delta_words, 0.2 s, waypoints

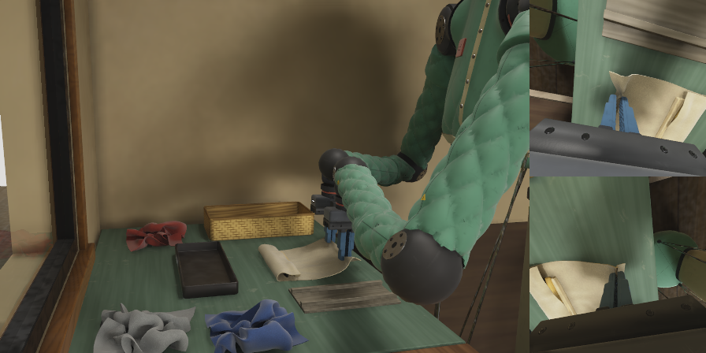R 186 422 1353, -3 100 -1, 97 3 23, 2. L 206 424 1219, -4 100 -1, -97 -4 -23, 7. Base. Camera 467, 0 18 98, 100 -1 0

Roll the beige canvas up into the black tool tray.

R left 5 up 20 near 1 tipright 2 close 2 L left 6 up 18 near 2 tipright 2 close 1 B500500500
